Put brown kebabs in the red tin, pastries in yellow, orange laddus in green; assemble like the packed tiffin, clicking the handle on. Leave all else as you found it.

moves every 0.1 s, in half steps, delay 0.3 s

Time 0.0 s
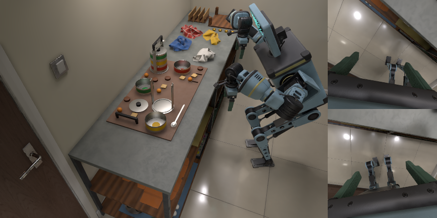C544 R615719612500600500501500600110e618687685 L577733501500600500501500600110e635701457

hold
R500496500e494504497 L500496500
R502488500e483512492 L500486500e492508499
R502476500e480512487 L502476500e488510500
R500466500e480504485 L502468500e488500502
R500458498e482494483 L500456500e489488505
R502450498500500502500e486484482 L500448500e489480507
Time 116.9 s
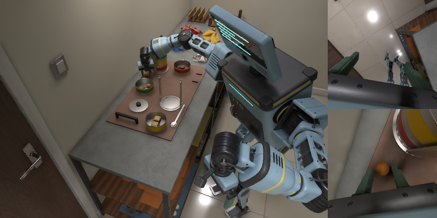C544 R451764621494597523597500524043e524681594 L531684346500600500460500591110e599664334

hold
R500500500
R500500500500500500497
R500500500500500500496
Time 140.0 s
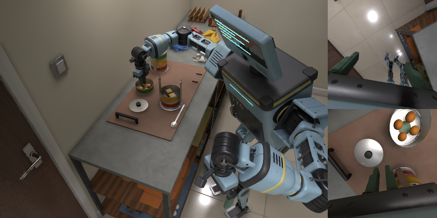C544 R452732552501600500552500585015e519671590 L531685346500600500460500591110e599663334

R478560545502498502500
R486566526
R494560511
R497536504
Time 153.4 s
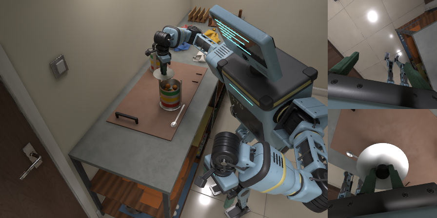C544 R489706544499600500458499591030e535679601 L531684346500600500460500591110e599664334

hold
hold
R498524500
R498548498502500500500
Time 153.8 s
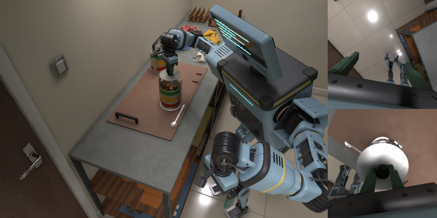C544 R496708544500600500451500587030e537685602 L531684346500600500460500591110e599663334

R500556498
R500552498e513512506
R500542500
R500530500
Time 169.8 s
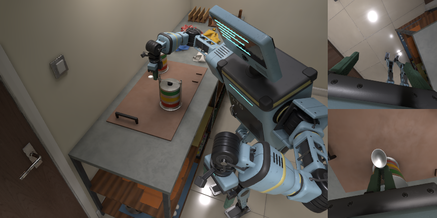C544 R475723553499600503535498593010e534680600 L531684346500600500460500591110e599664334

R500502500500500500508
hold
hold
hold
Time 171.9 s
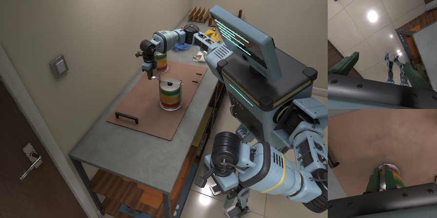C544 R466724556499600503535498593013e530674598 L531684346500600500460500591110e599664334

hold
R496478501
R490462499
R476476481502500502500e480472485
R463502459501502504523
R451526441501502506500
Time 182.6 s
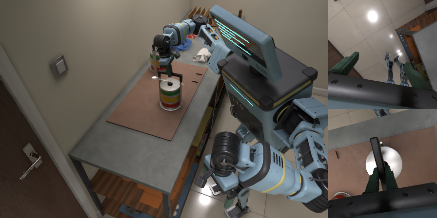C544 R498711544520598493463501407015e542660602 L531684346500600500460500591110e599664334

R500532500
hold
hold
R500518500
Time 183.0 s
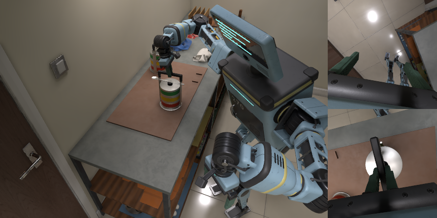C544 R498711544519598493464500407015e542660602 L532685346500600500460500591110e599664334

R500506500
R500500500
R500494500
hold
hold
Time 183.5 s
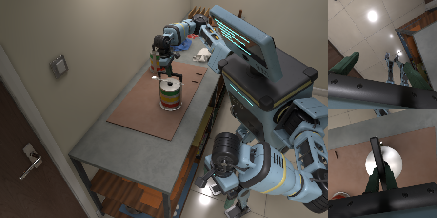C544 R498711544519598493464500407015e542660602 L531685346500600500460500591110e599664334

hold
hold
R500496500
R500498500500500498525
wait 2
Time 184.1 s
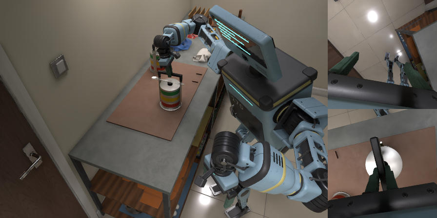C544 R498711544519598493464501407015e542660602 L531684346500600500460500591110e599664334

hold
R502498500500500500520
R502478500
R504458499
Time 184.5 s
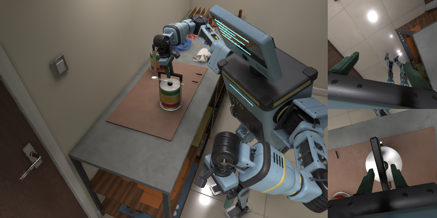C544 R497711544520598493464501407040e542660602 L531684346500600500460500591110e599664334

R523456495e512488502
R546466490e527482506
R573474485
R591478480
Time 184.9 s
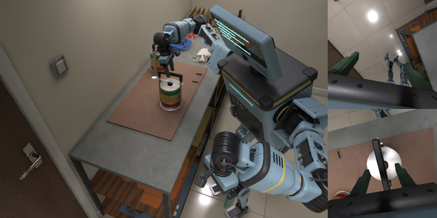C544 R498706544520598493464501407060e542659601 L531684346500600500460500591110e599664334

R598478479
R596482478
R581486482
R562490486
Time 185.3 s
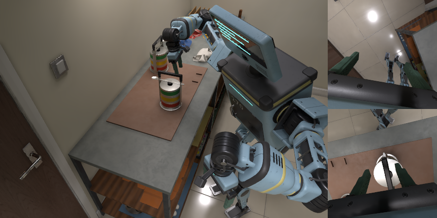C544 R513700541519598493464501407060e552653603 L531684346500600500460500591110e599664334

R535494493
hold
hold
hold
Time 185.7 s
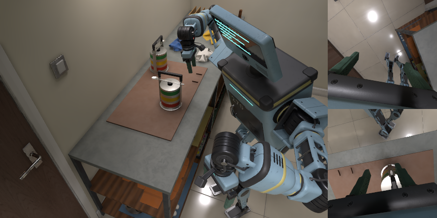C544 R530697537519598493463501407060e564648604 L531684346500600500460500591110e599664334

hold
hold
hold
hold
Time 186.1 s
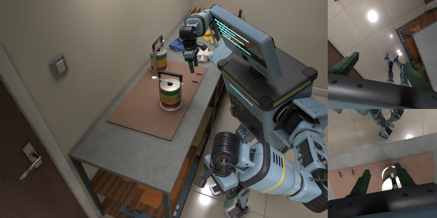C544 R532696537520598493463501407060e565648604 L531684346500600500460500591110e599664334

hold
hold
hold
hold
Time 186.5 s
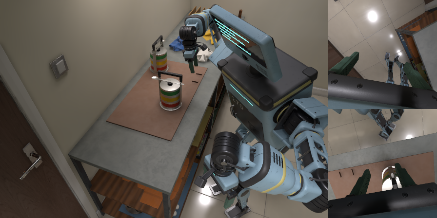C544 R532696537520598493463501407060e565648604 L531684346500600500460500591110e599664334

hold
hold
hold
hold
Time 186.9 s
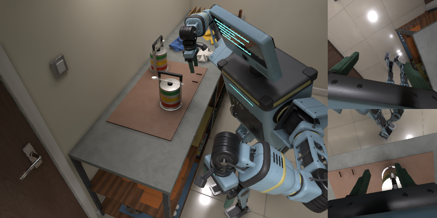C544 R532696537520598493463501407060e565648604 L531684346500600500460500591110e599664334

done
